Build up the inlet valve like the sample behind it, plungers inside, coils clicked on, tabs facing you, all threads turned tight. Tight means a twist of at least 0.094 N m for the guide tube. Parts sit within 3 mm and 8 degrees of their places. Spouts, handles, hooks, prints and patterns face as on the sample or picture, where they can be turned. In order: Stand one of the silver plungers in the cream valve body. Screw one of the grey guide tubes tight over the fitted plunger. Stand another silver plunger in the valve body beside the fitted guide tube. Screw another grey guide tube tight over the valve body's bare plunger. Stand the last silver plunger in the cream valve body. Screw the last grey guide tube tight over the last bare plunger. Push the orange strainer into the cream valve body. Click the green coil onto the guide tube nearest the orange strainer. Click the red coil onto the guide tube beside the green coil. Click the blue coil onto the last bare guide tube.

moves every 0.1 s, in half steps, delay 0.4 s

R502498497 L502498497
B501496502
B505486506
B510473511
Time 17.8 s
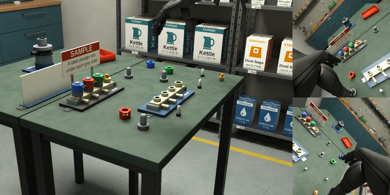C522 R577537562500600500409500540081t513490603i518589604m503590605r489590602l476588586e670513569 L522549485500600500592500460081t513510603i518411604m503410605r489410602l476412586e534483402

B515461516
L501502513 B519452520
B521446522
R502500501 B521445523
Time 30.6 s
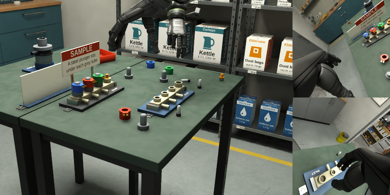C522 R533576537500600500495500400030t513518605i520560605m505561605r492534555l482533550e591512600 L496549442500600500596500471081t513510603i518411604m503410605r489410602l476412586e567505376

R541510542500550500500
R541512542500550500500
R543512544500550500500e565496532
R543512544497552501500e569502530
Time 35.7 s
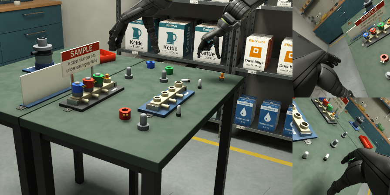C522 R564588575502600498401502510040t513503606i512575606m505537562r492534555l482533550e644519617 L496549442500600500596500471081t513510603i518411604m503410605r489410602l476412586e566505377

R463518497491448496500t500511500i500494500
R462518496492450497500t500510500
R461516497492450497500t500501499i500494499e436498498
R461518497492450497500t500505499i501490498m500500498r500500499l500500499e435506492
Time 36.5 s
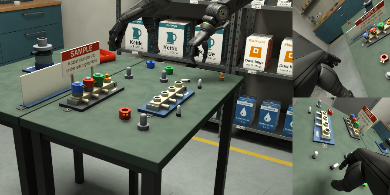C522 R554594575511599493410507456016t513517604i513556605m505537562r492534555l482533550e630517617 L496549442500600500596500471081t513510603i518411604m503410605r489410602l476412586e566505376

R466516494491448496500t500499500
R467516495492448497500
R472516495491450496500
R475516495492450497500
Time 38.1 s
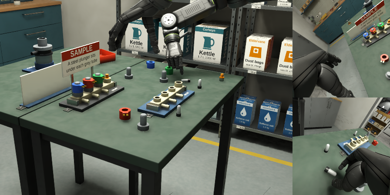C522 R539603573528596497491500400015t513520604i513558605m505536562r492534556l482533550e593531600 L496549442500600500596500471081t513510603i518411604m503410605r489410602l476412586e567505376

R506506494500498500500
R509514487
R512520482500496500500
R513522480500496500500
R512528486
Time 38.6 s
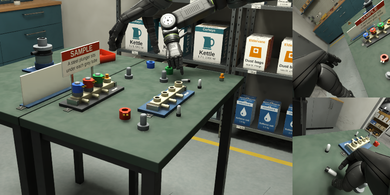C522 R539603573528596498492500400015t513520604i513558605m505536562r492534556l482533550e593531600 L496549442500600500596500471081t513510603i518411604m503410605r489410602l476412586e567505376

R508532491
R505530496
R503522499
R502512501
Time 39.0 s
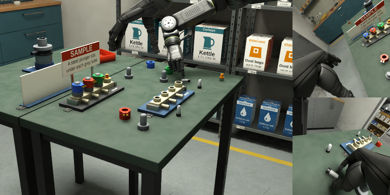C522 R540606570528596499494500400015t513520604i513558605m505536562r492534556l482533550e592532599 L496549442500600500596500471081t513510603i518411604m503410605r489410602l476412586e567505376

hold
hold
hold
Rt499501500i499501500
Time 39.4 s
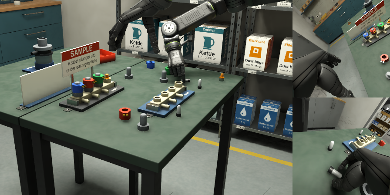C522 R541611570528596498494500400015t513520604i513558605m505536562r492534556l482533550e592535598 L496549442500600500596500471081t513510603i518411604m503410605r489410602l476412586e567505376

hold
Rt499503500i499498500
Rt500505500i500495500
hold
Rt500505500i501494500
Rt499504500i500494500
Rt499504500i500493500
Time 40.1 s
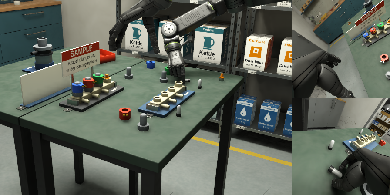C522 R540611570528596499494500400014t513521605i512558606m505536562r492534556l482533550e592535598 L496549442500600500596500471081t513510603i518411604m503410605r489410602l476412586e567505376

Rt500504500i501492499
Rt500505500i501491499
R503504502t500505500i501492499
Rt500502499i500496499
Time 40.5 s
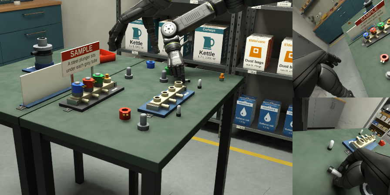C522 R540611569528596498494500400007t513526605i513554606m505536562r492534556l482533550e592535598 L496549442500600500596500471081t513510603i518411604m503410605r489410602l476412586e567505376

Rt500506498i501492497m500500499r500500499l501500499
Rt501511496i502488495m500500497r500500497l501500498
R503502502501498503500t501512496i502487495
R506498502500498510500t501513496m500500497l501500498
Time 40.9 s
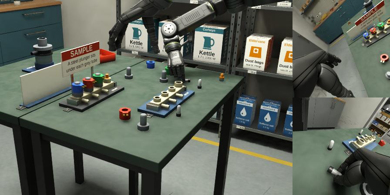C522 R540611569528596498494500400002t513529605i513549606m505536562r492534556l482533550e592535598 L496549442500600500596500471081t513510603i518411604m503410605r489410602l476412586e567505376

R507490500500498522500m500500497r500500498l500500498
R509484501502498533500r500500498e546476539
R509476501501498542500t500509497i501491497m500500497r500500498l500500498e555470544
R510472500502498547500t500506498i501494498r500500498l500500498
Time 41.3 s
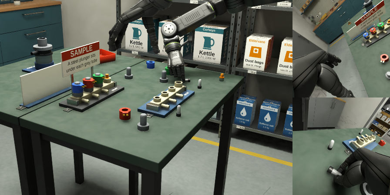C522 R540611570526596499495500400001t513529604i513548605m505537559r492533553l483533548e592535599 L496549442500600500596500471081t513510603i518411604m503410605r489410602l476412586e567505376

R510468500501498549500m500500498l500501498
R508468498501498549500r500501499l500501499
R508470498501498549500t501507498
R508474498501498549500i501494498
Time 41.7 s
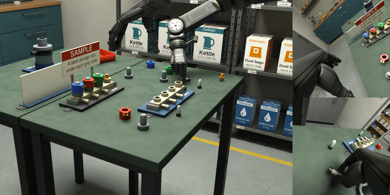C522 R541608570507600500496500400001t512529604i513548606m505537556r492533551l482533546e600531605 L496549442500600500596500471081t513510603i518411604m503410605r489410602l476412586e567505376

R510476500501498549500
R510480500500498550500
R511484498500498550500
R508494498501498549500
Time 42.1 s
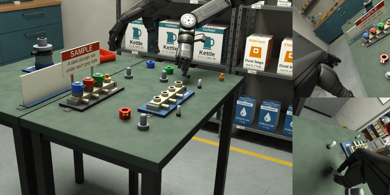C522 R541604569481598500497500400002t512528604i513548606m505537555r492534550l482534545e611529611 L496549442500600500596500471081t513510603i518411604m503410605r489410602l476412586e567505376

R509504497501498549500
R508514498501498549500
R508520498501498549500
R509522501502498550500
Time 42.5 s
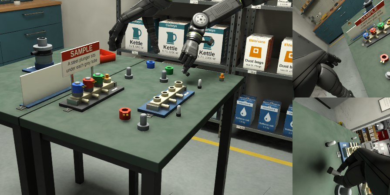C522 R541601569455589500498499400002t512528604i513548606m505537555r492534550l482534545e622529614 L496549442500600500596500471081t513510603i518411604m503410605r489410602l476412586e567505376

R507522500502500550500
R507520500503500546500
R506518502503500538500
R505516503504500527500
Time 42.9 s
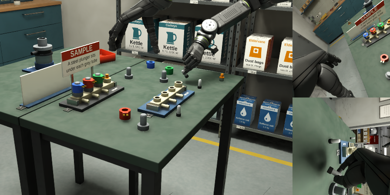C522 R541603569433575499500499400002t512528604i513548606m505537555r492534550l482534545e630534615 L496549442500600500596500471081t513510603i518411604m503410605r489410602l476412586e567505376

R505514503502500516500e523538487
R507510500e517526490
R513506499e514518493
R516504498e515510496
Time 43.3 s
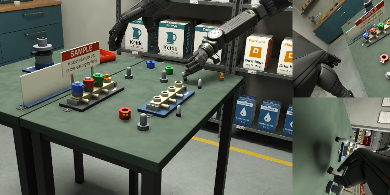C522 R542606569419558500500500400002t512528604i513548606m505537555r492534550l482534545e637542613 L496549442500600500596500471081t513510603i518411604m503410605r489410602l476412586e566505376

R517504500t503508498i501493498m500500501r499501500
Rt503509497i501492497m500501500r499501499
Rt504510497i502491497m500501499l500501499
Rt504511497i502489497r500501498
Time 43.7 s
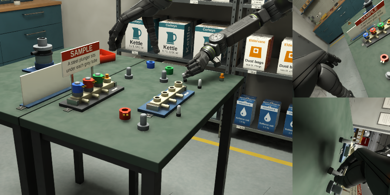C522 R543607569417556500500500400002t511528604i513548606m505537555r492534550l482534545e640545612 L496549442500600500596500471081t513510603i518411604m503410605r489410602l476412586e566505377

Rt503512496i502488496m500500498l500501499
Rt503513496r500501498l500500499
Ri502488495
Rt502510497i501491497
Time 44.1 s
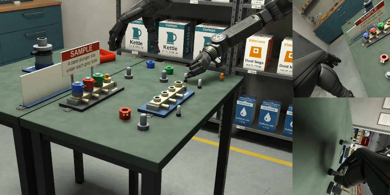C522 R544607569417556500500500400001t512529604i514548606m505538554r491535549l482535544e641546612 L496549442500600500596500471081t513510603i518411604m503410605r489410602l476412586e566505377

Rt501503499i501497499r500500501
Rt500499500i500501500l500500501
Ri500501500
Rt501498500i500502500
Rt501498500i500502500
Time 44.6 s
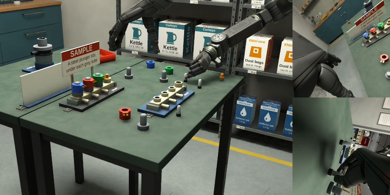C522 R544607569417556500500500400001t512529604i513548606m506538553r491536547l482535543e641546612 L496549442500600500596500471081t513510603i518411604m503410605r489410602l476412586e566505377

Rt500494500i499507500m500500502r500499501
Rt500489500i499511500r500498503l500500501
Rt500489500i499512499m500499506r500499502l501498503
Rt501493500m500500504l501499503
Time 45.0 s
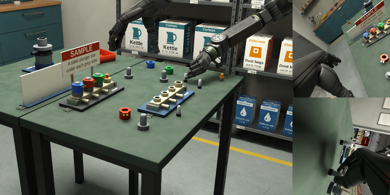C522 R544607569417556500500500400005t512527604i513550606m506538553r491536548l481535544e641546612 L496549442500600500596500471081t513510603i518411604m503410605r489410602l476412586e566505377

Rt500497500m500500505r500500502
Rm500500504
Rl500500501
Rr500500502l500500501e506514494
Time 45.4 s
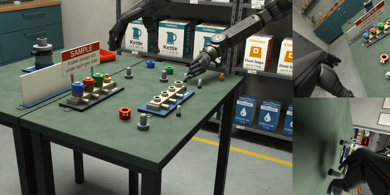C522 R544607569417556500500500400020t512517604i512561605m506537557r491534551l482534546e641546612 L496549442500600500596500471081t513510603i518411604m503410605r489410602l476412586e566505377

Rl500500501e515526488
Rr500500502l500500501e521536483
Rl500500501e525542478
Rr500500501e524546475
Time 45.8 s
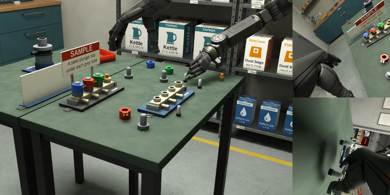C522 R544607569417556500500500400023t512515604i512564605m506537562r492534552l482534548e641546612 L496549442500600500596500471081t513510603i518411604m503410605r489410602l476412586e566505377

R506496502r500500501e525536478
R512488501e522520486
R522476500
R530464499
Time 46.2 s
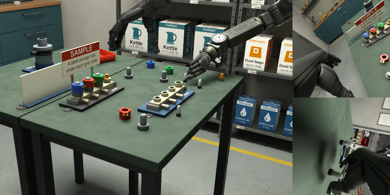C522 R544607569417556499501500400023t512515604i512564605m506537562r492534554l482534549e645552609 L496549442500600500596500471081t513510603i518411604m503410605r489410602l476412586e566505377

R528462497497506498500
R520468499491514492500
R508478498487522484500
R501484498483530479500
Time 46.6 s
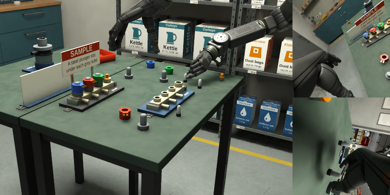C522 R546605569417556500500500400023t512515604i512564605m506537562r492534555l482534549e649553608 L496549442500600500596500471081t513510603i518411604m503410605r489410602l476412586e566505377

R497486498482534476500
R497488498481538475500
R498488496479538474500
R496486495477538473500
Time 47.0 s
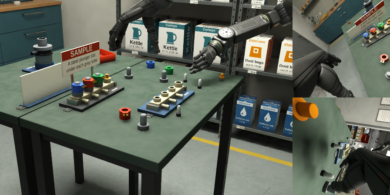C522 R549601569420560504492496400023t512515604i512564605m506537562r492534555l482534549e650546611 L496549442500600500596500471081t513510603i518411604m503410605r489410602l476412586e566505377

R495486497477538473500
R491486499479540474500
R491488499479540474500
R490490500479540474500
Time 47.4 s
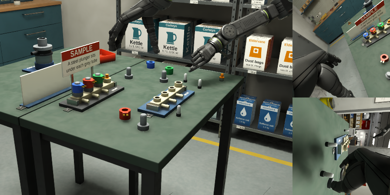C522 R548600569431572512472489405023t512515604i512564605m506537562r492534555l482534549e647541613 L496549442500600500596500471081t513510603i518411604m503410605r489410602l476412586e566505377

R489488502479540474500
R489488502479540474500
R490488500479540474500
R490490500479540474500
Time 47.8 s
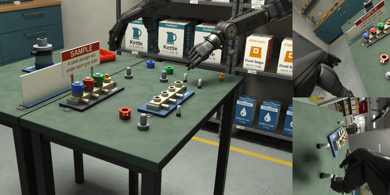C522 R547598569446582516451484414023t512515604i512564605m506537562r492534555l482534549e646545612 L496549442500600500596500471081t513510603i518411604m503410605r489410602l476412586e566505377

R490492500481540475500
R490492500481540475500
R489494502481540475500
R489496502479538474500
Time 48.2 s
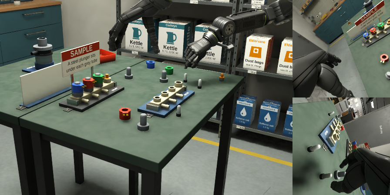C522 R546597569462591516432484429023t512515604i512564605m506537562r492534555l482534549e644550610 L496549442500600500596500471081t513510603i518411604m503410605r489410602l476412586e566505377

R489498502479538474500
R493500500479538474500
R494502501481536475500
R497504501483532479500
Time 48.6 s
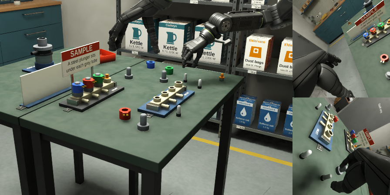C522 R544596569478597512416488447023t512515604i512564605m506537562r492534555l482534549e640554608 L496549442500600500596500471081t513510603i518411604m503410605r489410602l476412586e566505377

R499504502488524485500
hold
hold
hold
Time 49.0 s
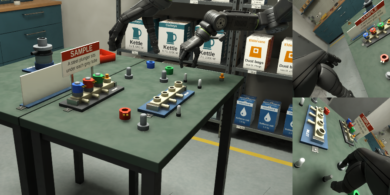C522 R543596569494600504406496466023t512515604i512564605m506537562r492534555l482534549e636558605 L496549442500600500596500471081t513510603i518411604m503410605r489410602l476412586e566505377

hold
hold
Rt500499500i501502501m500500502
Rt500493501i502509502m499501513
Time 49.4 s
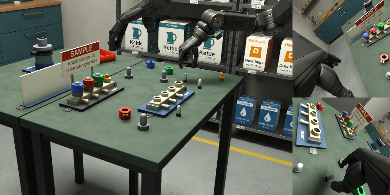C522 R543597569500600500404500474023t512515604i512564605m506537562r492534555l482534549e635559605 L496549442500600500596500471081t513510603i518411604m503410605r489410602l476412586e566505376

Rt500483501i504517501m498512531
Rt500478499i506521499m499538540
Rt500481498i505517498m501550530
Ri504509498m501537514
Rm501522501
hold
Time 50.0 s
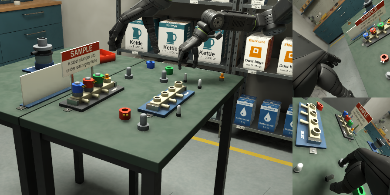C522 R543597569500600500404500474042t512504606i515576607m504541584r492534555l482534549e635559605 L496549442500600500596500471081t513510603i518411604m503410605r489410602l476412586e566505376

hold
R499502502500492500500t500504501i500499500m500500499l501499501
R496506502500482500500t500511502i500493501m500494500
R496510502500472500500t500516501i500488501m500488500
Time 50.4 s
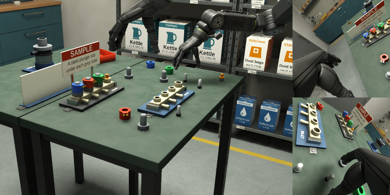C522 R543597569500600500404500474081t512490603i520589605m505586606r492534555l482534549e635559605 L496549442500600500596500471081t513510603i518411604m503410605r489410602l476412586e566505376

R496512502500466500500t500514500i500487500m500488500
R499514502500466500500t500510500i500489500m500488500
R502514501498470499500t500510500i500489500m500488500
R502508501500480500500t500509500i500490500m500488500
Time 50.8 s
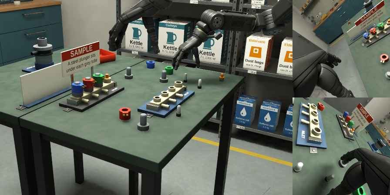C522 R543598569500600500405500469077t512496605i520584605m505585605r492534555l482533550e634558605 L496549442500600500596500471081t513510603i518411604m503410605r489410602l476412586e566505376

R503504499499488502500t500508500i500499500m501500500
Rt500501500i500499500m500499500
R503500499t501500500i500499500m500499500
R503498499500500500500t501504499i500495499m500494499r500500499l500500499
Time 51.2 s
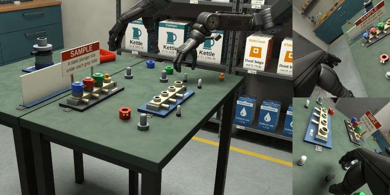C522 R542600570500600500412500453047t512510605i520569605m505570605r492534555l482533550e632557605 L496549442500600500596500471081t513510603i518411604m503410605r489410602l476412586e566505376

Rt500501500i500496500m500496500r500499500l500501500
Rt500504500i500498500m500498500l500501500
R502502501t500501500i500499500m500498500r500500501l500500501
R503518499t500507500i500493500m500493500
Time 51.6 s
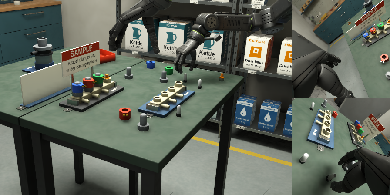C522 R542600570500600500414500449040t513514605i520566605m505567605r492534555l482533550e633557605 L496549442500600500596500471081t513510603i518411604m503410605r489410602l476412586e567505376

R503534499t500511500i500488500m500488500
R503536499t500511500i500489500m500488500
R500526500t500504500i500496500m500497500
Rt500505499i500497500m500497499r500500499l500500499
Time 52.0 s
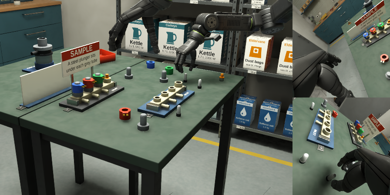C522 R542601570500600500414500450031t513518604i520562605m505562605r492534556l482533550e633557605 L496549442500600500596500471081t513510603i518411604m503410605r489410602l476412586e567505376

R501506498t500501500i500498500m500498500
Ri500499500m500499500
R503500499t500506498i499497499m500497499r500500499
Rt500501500i500499500m500499500r500500501
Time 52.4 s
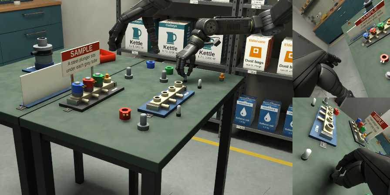C522 R542606570500600500414500450013t513528604i520553605m505553605r492534556l482533550e633559604 L496549442500600500596500471081t513510603i518411604m503410605r489410602l476412586e566505376

R503496499t500504499i500497499m500497499r500500499
R499482494t501508497i499494498m500495498r500500498l500500498
R497466483500502500500t501513495i499493497m500494497l501500498
R486452457500504500500i499494498r500500498
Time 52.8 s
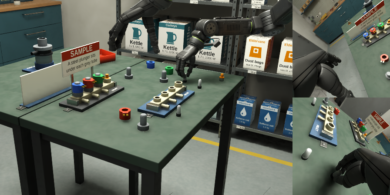C522 R542606570500600500414500450007t513531604i520550605m505550605r492534555l482533550e633559604 L496549442500600500596500471081t513510603i518411604m503410605r489410602l476412586e566505376

R476448428r500500498l501501498
R465448402500504500500r500500498
R458450387500506500500r500500498l500500498
R455454378r500500498l500500498e404530449
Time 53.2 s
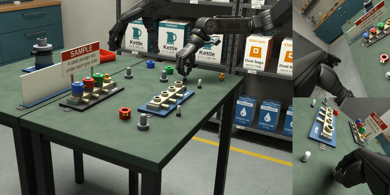C522 R542602567500600500413500450004t513532603i520549604m505549604r492534553l482533548e631559604 L496549442500600500596500471081t513510603i518411604m503410605r489410602l476412586e566505376

R455454373500506500500e396508454
R455458373r500500498l500500498e389486461
R456464376499504502500e388468465
R460478388499504502500e402470463
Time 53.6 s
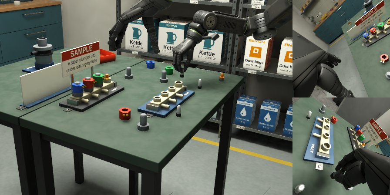C522 R536595551500600500412500453004t513532603i520549605m505549604r492534551l482533546e620564598 L496549442500600500596500471081t513510603i518411604m503410605r489410602l476412586e566505377

R467494405499506502500r500501499l500501499e418472464
R478514432e446488469
R488528458
R496526478500502500500
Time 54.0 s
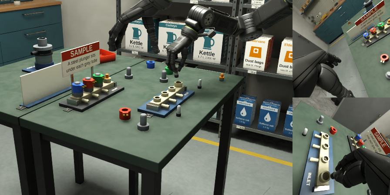C522 R528589531500600500411500455004t513532603i520549605m505549604r492533549l482533544e603561592 L496549442500600500596500471081t513510603i518411604m503410605r489410602l476412586e567505376

Ri499494498r500501499
hold
hold
hold
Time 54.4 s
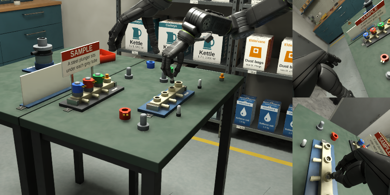C522 R525592522500600500410500457004t513532603i520549605m505549604r492534548l482534543e597560588 L496549442500600500596500471081t513510603i518411604m503410605r489410602l476412586e567505376

hold
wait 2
R502498504
hold
hold
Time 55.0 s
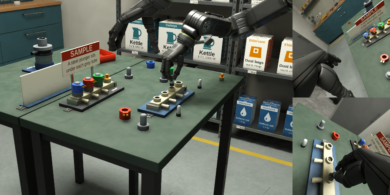C522 R525593522500600500410501457004t513532603i520549605m505549604r492535547l482534543e596560587 L496549442500600500596500471081t513510603i518411604m503410605r489410602l476412586e567505376

hold
R507500504495500511500
R511502505490500522500
R515504506485500529500
R517504507484500530500
R514506505489500524500
R509508504
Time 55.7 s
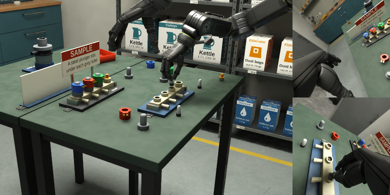C522 R525593522496600498410496457004t513532603i520549605m505549604r492535547l482534543e599561588 L496549442500600500596500471081t513510603i518411604m503410605r489410602l476412586e567505376

R503510502498500503500
R500514500502500494500t502510497m499494498r499501499l500501500
R497518498507500486500
R495518497509500480500
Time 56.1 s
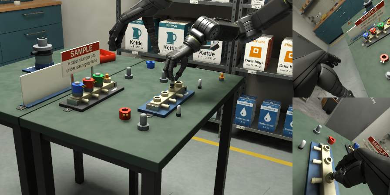C522 R527594523483598492411481458004t513532603i520549605m505549604r492535547l482534543e606564591 L496549442500600500596500471081t513510603i518411604m503410605r489410602l476412586e567505376

R497514498508500484500t501511496i498493498
R498506499505500489500
hold
hold
